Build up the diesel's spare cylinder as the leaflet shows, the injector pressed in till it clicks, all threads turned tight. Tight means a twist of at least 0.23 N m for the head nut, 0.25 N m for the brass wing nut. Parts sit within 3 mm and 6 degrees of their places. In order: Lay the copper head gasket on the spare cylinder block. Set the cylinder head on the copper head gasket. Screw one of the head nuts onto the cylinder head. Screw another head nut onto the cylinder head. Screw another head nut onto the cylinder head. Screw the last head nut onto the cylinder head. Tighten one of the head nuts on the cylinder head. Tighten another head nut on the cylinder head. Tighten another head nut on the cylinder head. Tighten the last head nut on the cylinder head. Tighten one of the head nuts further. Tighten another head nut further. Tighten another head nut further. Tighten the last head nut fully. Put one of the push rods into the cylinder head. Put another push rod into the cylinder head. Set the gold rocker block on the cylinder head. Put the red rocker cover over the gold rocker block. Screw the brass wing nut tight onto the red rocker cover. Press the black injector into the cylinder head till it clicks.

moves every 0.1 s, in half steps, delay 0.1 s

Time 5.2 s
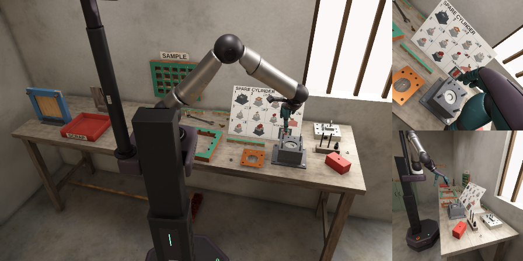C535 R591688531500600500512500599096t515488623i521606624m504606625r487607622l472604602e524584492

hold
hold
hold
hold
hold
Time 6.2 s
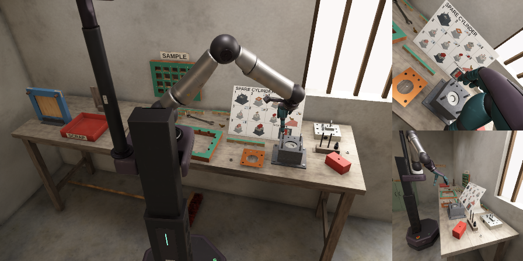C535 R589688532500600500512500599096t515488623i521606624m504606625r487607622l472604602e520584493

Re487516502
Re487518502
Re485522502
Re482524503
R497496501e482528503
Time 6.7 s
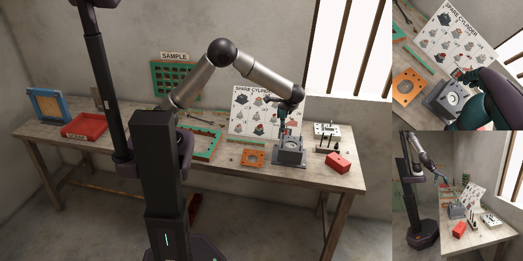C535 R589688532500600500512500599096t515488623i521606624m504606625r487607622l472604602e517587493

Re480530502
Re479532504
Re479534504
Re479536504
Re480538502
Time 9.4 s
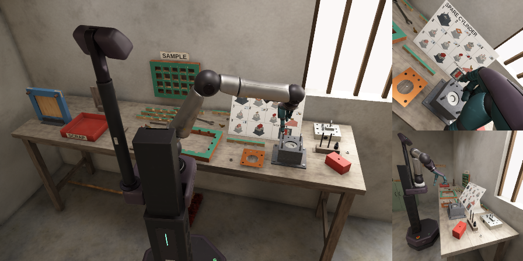C535 R589688532500600500512500599076t515488623i517605624m505552599r488551604l475563606e504616495

Rm501495484l502488465
Rl500501484
hold
R493508508t500511501i500489501m500500499l500501497
R486524520500502500500
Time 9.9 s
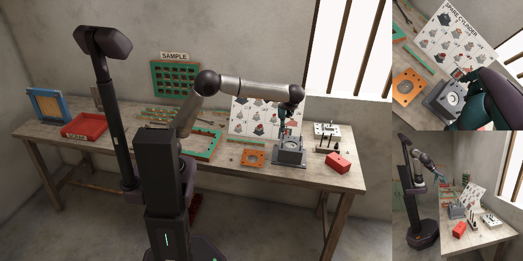C535 R589688532500600500512500599071t515488623i515605624m506543575r490540566l479539561e504616495

R475546538500506500500t500512500i500487499
R465568556500508500500t500510496i500487488
R457582568500510500500t500512489i500491491
R453590575500510500500t500506493i500496492
R452592576500510500500t500502494i500498495
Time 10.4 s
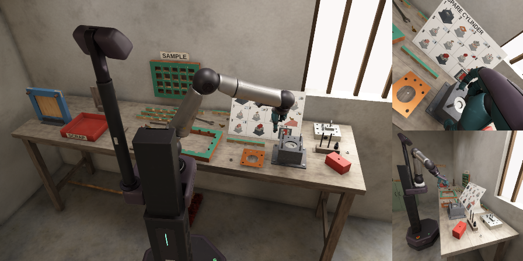C535 R583701542500600500517500599038t515510617i515583616m506543574r490540566l478539560e503615497

R452592576501510498500t500503498i500498500
R453592575501512498500t500511497i501491499m500500498r500501498l501500498
R453592575501512498500t500503499i500498499m500500499r500501499l501500500
R456596569500510500500t501507499i501493497m500500498r500501498l500500498
R459602564500508500500t501511498i501489496m500500497r500500497l500500497
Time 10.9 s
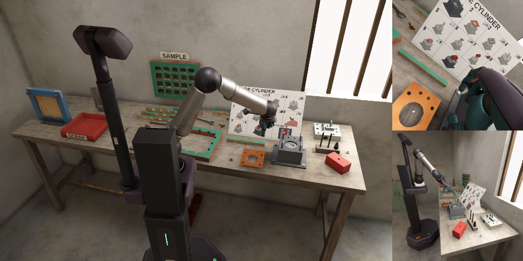C535 R574721558500600500525500597029t515516613i516577612m506543573r490540565l479539559e505617502

R468608551500508500500t499496497i499505500m500500502r500500501l500500501
R475612538t499492498m500500503l500500502
R484600523
R489582510501502498500
R496552502
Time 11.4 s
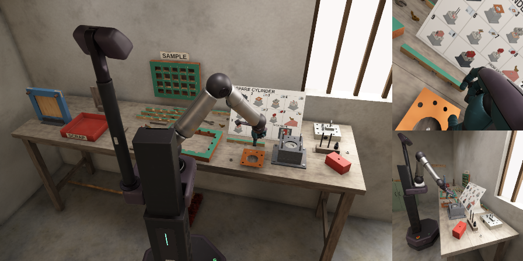C535 R568743568499600500529500596033t515514611i515581612m506544574r490541566l479539559e516625506

hold
R498508499
hold
hold
hold
hold
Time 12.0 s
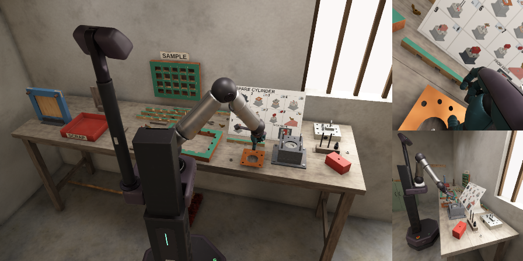C535 R568749568500600500530500596034t515513611i515581612m506544574r490541566l479539559e520629504

hold
hold
R497496498
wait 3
R499520497
R499540497
R500562496
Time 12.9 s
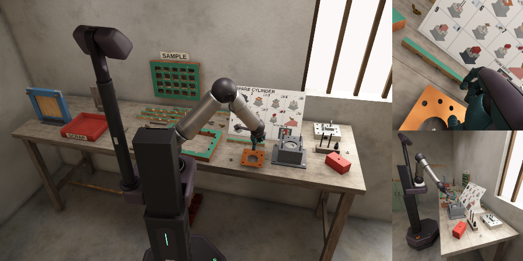C535 R568750568500600500529500596034t515513611i515581612m506544574r490541566l479539559e521629504

R500568496
R499560497
R498544499500500500500
R497522501
hold
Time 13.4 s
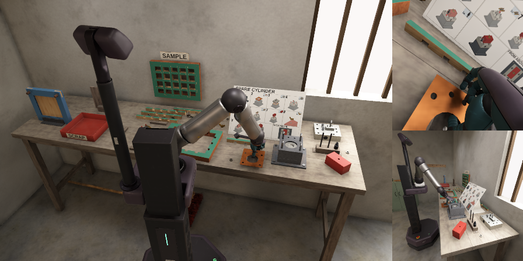C535 R568762567500600500529500596034t515513611i515581612m506544574r490541566l479539559e530639500

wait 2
Rt501504496i501495496
hold
Ri501496497
Rt499500500i500501500
Rt500502500i500498500m500500499r500500499l500500499
Rt500505500i500495500m500500497r500500497l500500497
Rt501506500i501494499l501500497
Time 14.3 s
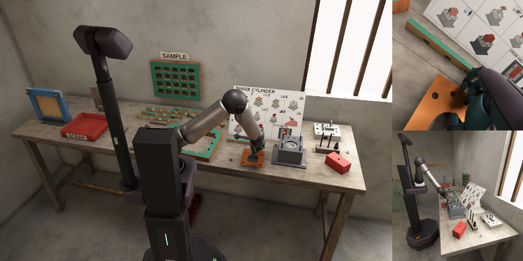C535 R568763567500600500529500596029t515516608i516578609m506544574r490541566l479539559e530640500

Rm500500497r500500497
R498498499m500500497r500500497l501501498
R498492499t500505499m500500497l500500498e490492508
R498480499m500500497r500500497l500500498
R498462499m500500497l500500498
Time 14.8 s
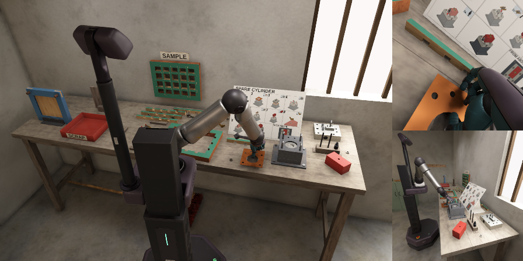C535 R568762567500600500529500596028t516517608i516577609m506544569r491541561l479540555e530639500

R498444499t501505498i501496498m500500497r499501497l500501498
R498412499m500501498r499501499
R501386498
R513370501i500496499m500500501r500501501l500500501
R532370501
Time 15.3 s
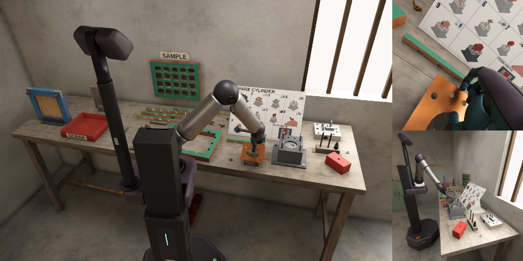C535 R568749567500600500529500596026t517519608i517575607m506544565r490541558l479541553e520629504

R564386501498500499500
R591408503
R615436503
R628458504497500501500
R632470504497500498500
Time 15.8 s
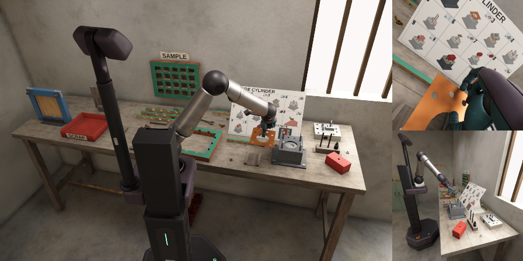C535 R582727568501600500529500596026t517519607i516575607m506544566r490542559l478541554e513624509

R634476505
R631480506498500496500
R623484504
R592502501
R557520502
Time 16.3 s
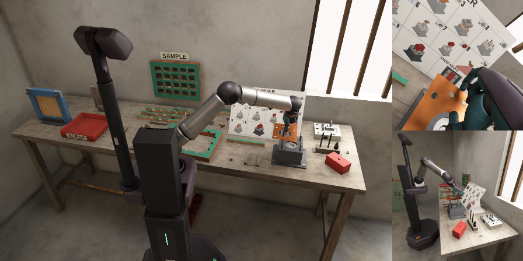C535 R611722569501600498529502596026t517519607i516575607m506544566r490542559l478541554e528640515

R526522499
hold
hold
hold
hold
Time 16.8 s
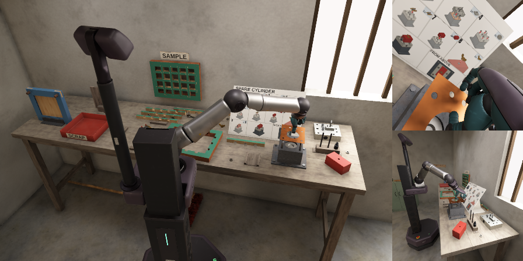C535 R619725570502600498529502596026t517519607i516575607m506544566r490542559l478541554e533648517

R498502499498500496500
R497508501496500495500
R497514501494498494500
R497516501496498495500
R497516501
R497516501499500497500
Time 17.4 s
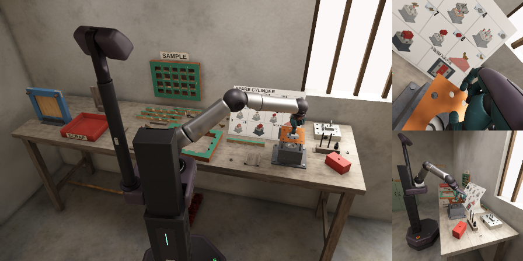C535 R619728570505600496529503596026t517519607i516575607m506544566r490542559l478541554e533648517

R498514499
R497516498
R497524498
R497536498
R498544499
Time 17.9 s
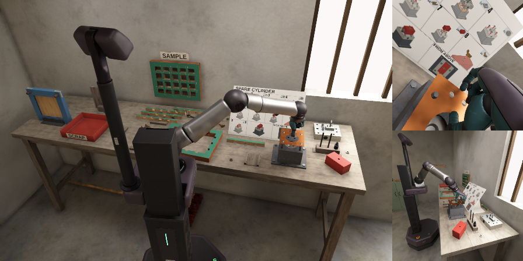C535 R619732570506600495529503596026t517519607i516575607m506544566r490542559l478541554e533649517

R498546499
R498536499
R497526498
hold
hold
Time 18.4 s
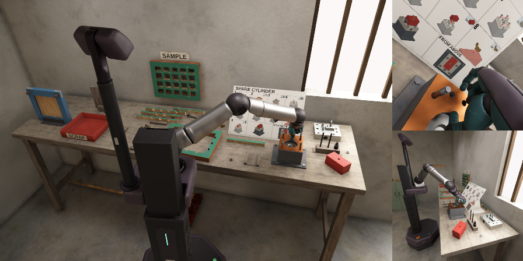C535 R619741570506600495529503596026t517519607i516575607m506544566r490542559l478541554e535653518

hold
hold
Rt499504499i500497500
Rt500501500i500499500
Rt500499500i500501500
R499500497t500496501i500503500
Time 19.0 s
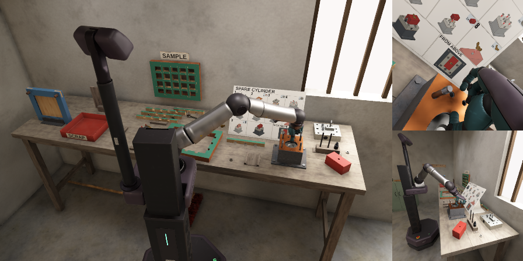C535 R619742570506600495529503596026t516519607i516576608m506544566r490542559l478541554e535653518

Rt499494504i499505504
Rt499493504i499505505m500500503r500499503l500499502
Rt499493504m500500505r500499505l500499504
R498504496t499492504m500500506
Rt500497502r500499503l501499503
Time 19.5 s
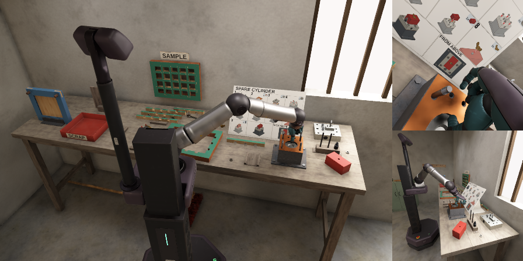C535 R619742570506600495529503596036t515512611i515582612m506544570r490541563l478540557e535653518

Rt500501500m500500503r500500502l501500502
R497494498t500502499r500500502
R498486499r500500501l500500501
R498476499t500501499
R498460499
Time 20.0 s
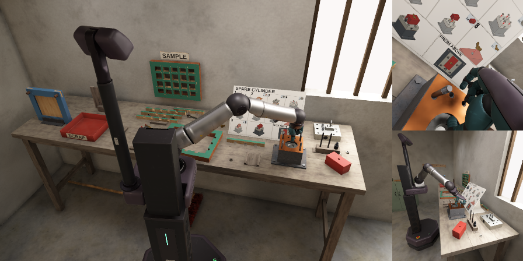C535 R619741570506600495529503596036t515512612i515582613m506544574r490540566l479539559e535653518

R497448498
R497432498e483474506
R497422498
R498426499
R498442499
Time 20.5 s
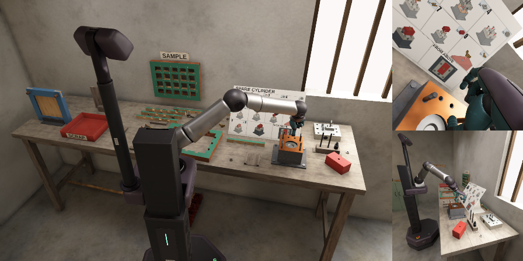C535 R619729570506600495529503596035t515512611i515582613m506544574r490540566l478539559e532648518

R498466499
hold
hold
hold
hold
R497480498
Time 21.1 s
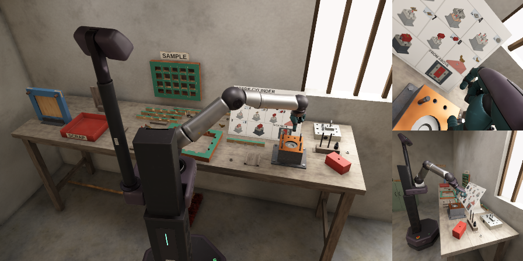C535 R619723570506600495529503596035t515512611i515582613m506544574r490540566l478539559e531646518

R497464498
R497454498
R497458498
R499474497
R499486497
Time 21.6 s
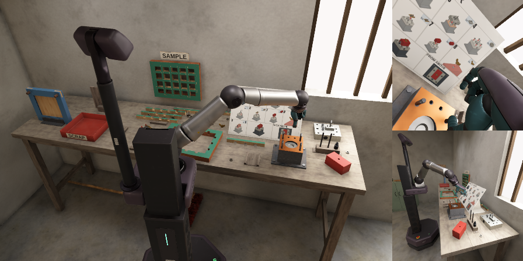C535 R619716570506600495529503596035t515512611i515582613m506544574r490540566l478539559e530644518

hold
hold
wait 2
B500497500
B502489500
B504477500
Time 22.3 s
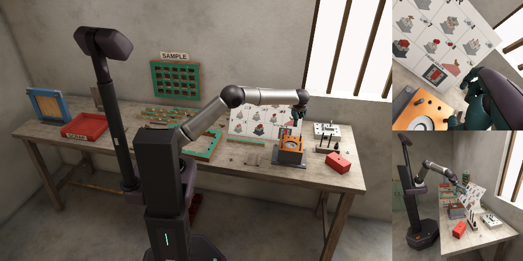C535 R619715570506600495529503596035t515512611i515582613m506544574r490540566l478539559e530644518

B506464500
B507453501
B508445501
B509439500
B510436500
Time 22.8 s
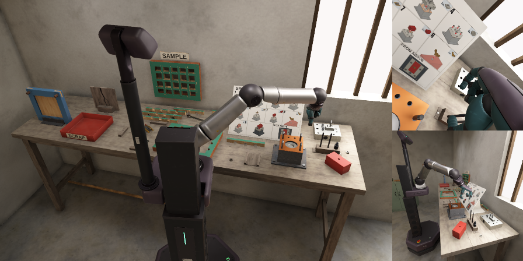C535 R642715571506600495529503596035t515512611i515582613m506544574r490540566l478539559e550644519

B510435500
B510436501
B509440501
B508447501
B506456500
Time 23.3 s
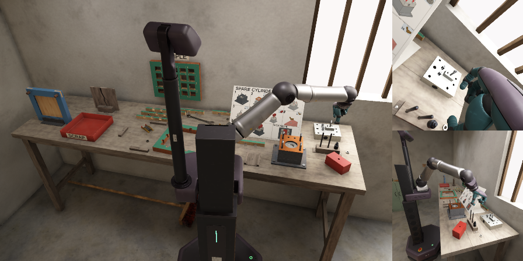C535 R676716572505600495528503596035t515512611i515582613m506544574r490540566l478539559e583644520

B505467500
B503478500
hold
hold
hold
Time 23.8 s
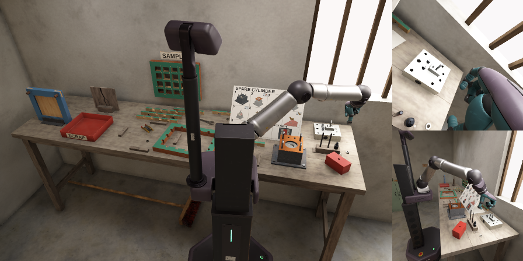C535 R689716573506600495528503596035t515512611i515582613m506544574r490540566l478539559e599643520

hold
hold
hold
hold
hold
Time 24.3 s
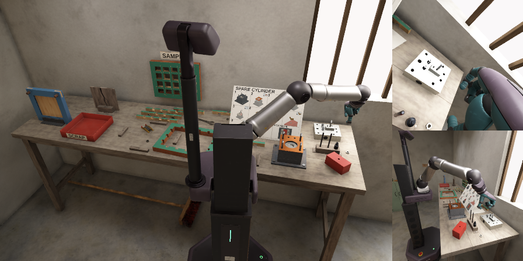C535 R688716573506600495528503596035t515512611i515582613m506544574r490540566l478539559e599644520

hold
Rt500496503i500505502m500500504r500500501
Rt501483508i501520502m499510521r499501512l500500503
Rt501468506i503533499m498542539r497521540l500505527
Rt500460493i506538493m498573531r496561546l495536545
Rt498469488m499569511r497586522l489575526
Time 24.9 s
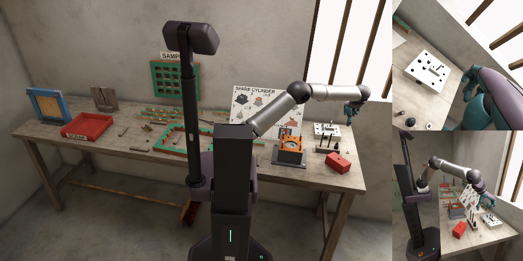C535 R688715573506600495528503596087t516487619i517610614m505569609r488550597l481541578e599644520

Rt499484489i503513494r501561500l491576497
Rm500519493r502526492l499544482
Ri500502499r501511493l501514488
R497500501m500503499r500506497l502506494
R496508514t500503502i500498502m500498501
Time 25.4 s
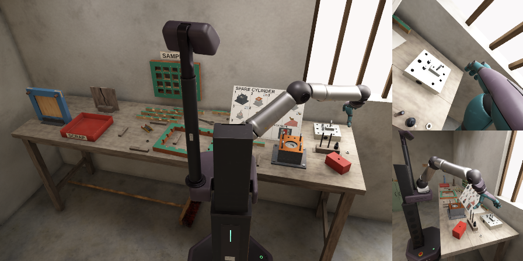C535 R688715573506600495528503596096t515464607i521630607m504630609r488628606l469621588e599644520

R493520535502498501500t500501501i500498502m500499501
R491534562502498504500t500504503i500498502m500498501
R488546586504498505500t500499500i500500501m500501500
R487554600504498505500
R487558604506498506500t500499499
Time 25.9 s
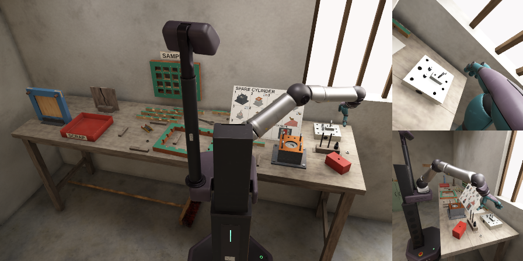C535 R687722584504600497527502596096t515466609i521628609m504628610r488629606l470624585e601649525

R487560600
R488562591505498503500
R491558567503498502500
R495550536503498502500
R496532514
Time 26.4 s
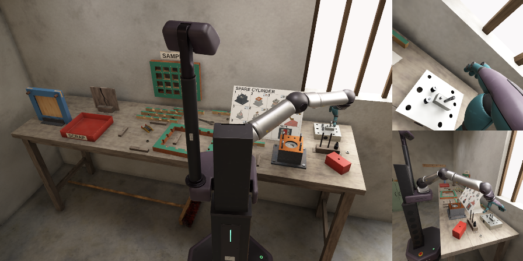C535 R685735603500600499526501597096t515466608i521628609m504629610r488629606l470624585e604664535

hold
hold
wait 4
R498496496
hold
hold
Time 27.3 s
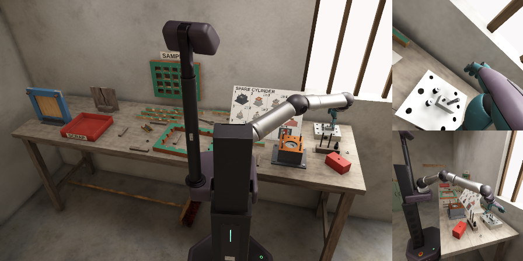C535 R685738604500600500525500597096t515466608i521628609m504629610r488629606l470624585e605668536

hold
R496524500
R496550502
R496580502
R496590502
R496580500
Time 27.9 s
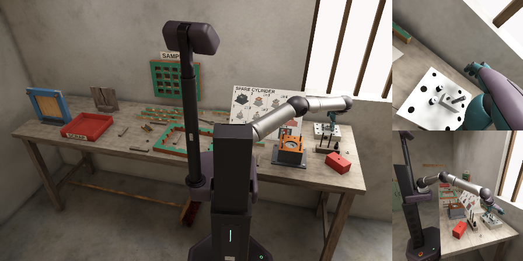C535 R684745605500600500525500597096t515466608i521628609m504629610r488629606l470624585e606671536

R497558498
R498530499
hold
hold
hold
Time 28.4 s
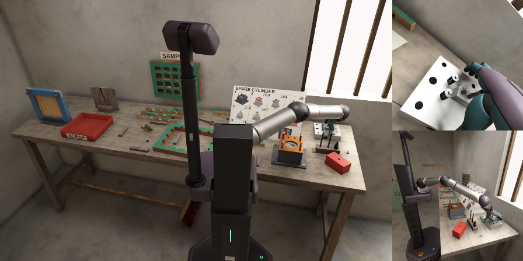C535 R684757605500600500525500597096t515466608i521628609m504629610r488629606l470624585e607678537

hold
Rt500504504i500493505m500494504r500495504l501495505
hold
Ri500494505m500495505r500495504
Rt500503503i500495504m500496504r500495504l501499502
Ri500495504m500495504r500496504
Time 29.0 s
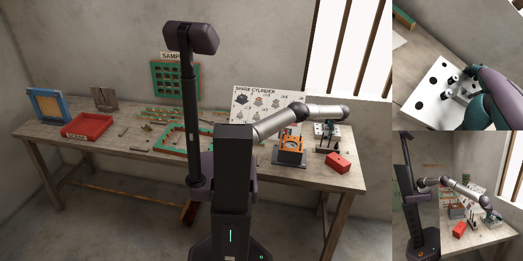C535 R684757605500600500525500597096t515470612i521621615m504623615r488624610l471619590e607678537

Rt500502501i500498501m500494504r500495504l501498502
R498498496t500503501m500494504r500495504l501496504
Rt500504502m500494503r500494504
Rt500505503m500499500r500494504l500496504
Rt500504503r500499500l500495504
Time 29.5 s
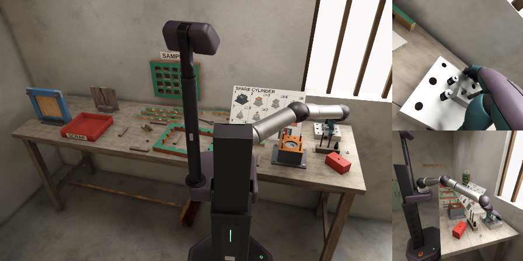C535 R684757605500600500525500597096t515475615i521619616m504617620r488617616l472615594e607678537

Rt500503502l500495504
Rt500503502l500496503
Rt500503502l500496503
Rt500503501l500496503
Rt500502501l500494504
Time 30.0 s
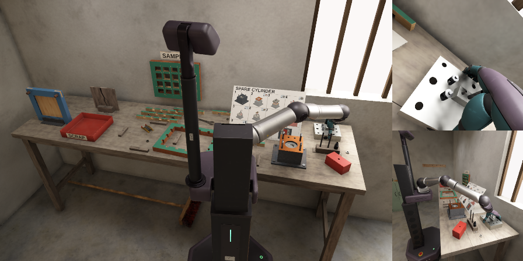C535 R684757605500600500525500597096t515480619i521620616m504618619r488618615l472608600e607678537

Rt500502501l500495503
Rl500496502
Rt500502501
Rt500504502l500499501
Rt500502501l500504498
Rt500522505i500488505m500492502r500496502l500507496
Rt501547503i500476508m500485503r500493503
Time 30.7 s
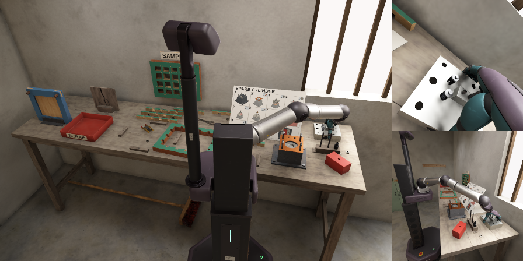C535 R684757605500600500525500597096t515483621i521619616m504618619r488618615l472605602e607678537

Rt503565496i499466508m500479503r500489504
Rt503562496m500479503r500488504
R498488499t502559496i499466508m500478504
R498468499m500478503
R498438499
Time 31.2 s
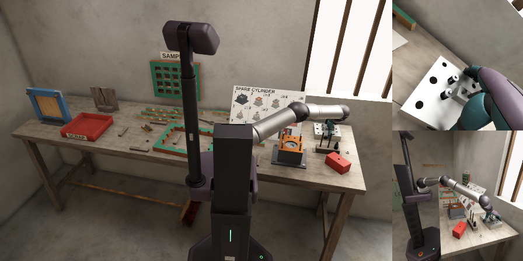C535 R684757605500600500525500597096t516489622i520617616m504617619r487617616l472608600e607678537

R498398499
R498362499
R496340500t500561495i500468507m501479503
R497338498
R498338499
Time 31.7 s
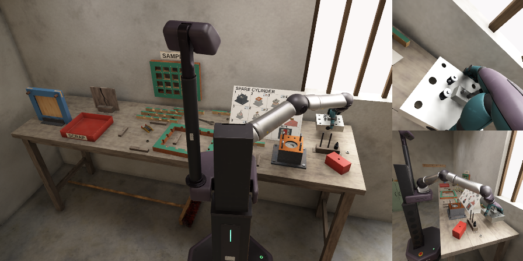C535 R684736605500600500525500597096t516488622i520617617m503616619r487617616l472608600e605667536

R493346496500498500500
R488348493500494500500
R473360484500486500500
R453382470500474500500t499560495i500467508m502478503r502489504
R437414458502462501500
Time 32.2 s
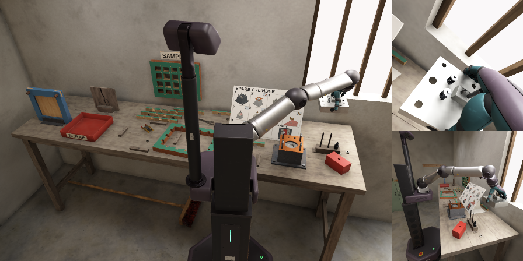C535 R682706604500600499521501598096t516488622i520618616m503617619r487617616l472608600e602660535

R426450452502456501500
R423476449502452501500
R420490450502452501500t498560495r501488504e475440469
R422492451502452501500
R423492449502452501500
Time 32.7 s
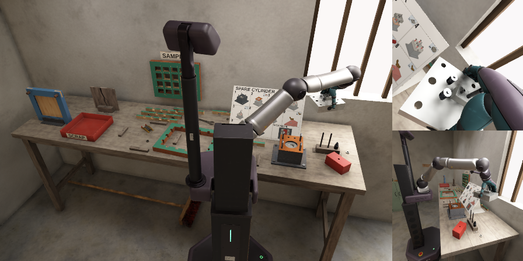C535 R668699594501600500488500599096t515488622i521618616m504617619r488617616l472608600e596644527

R423492449500452500500
R423494449499452502500
R423494449499452502500
R423494449501454503500
R423494449502454501500
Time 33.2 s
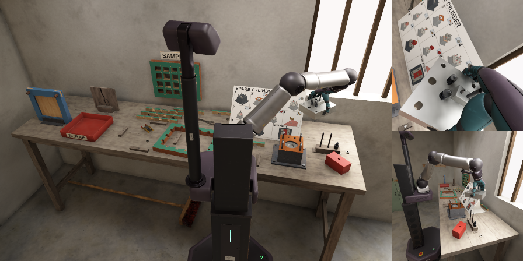C535 R652700584501600500454501589096t515488622i521618616m504617619r488617616l472608600e591634521

R423494449501452503500
R423494449499452502500
R425494451499452502500
R425494451499452502500
R425492451499454502500t499559495m501477503r500487504
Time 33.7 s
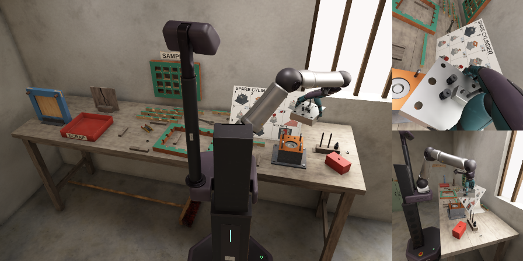C535 R636701573501600500426500567096t515488622i521618616m504617619r488617616l472608600e585627516

R423496449499454502500
R423502449500454500500
R428524453499456502500
R440556460499462502500
R456576472499472502500
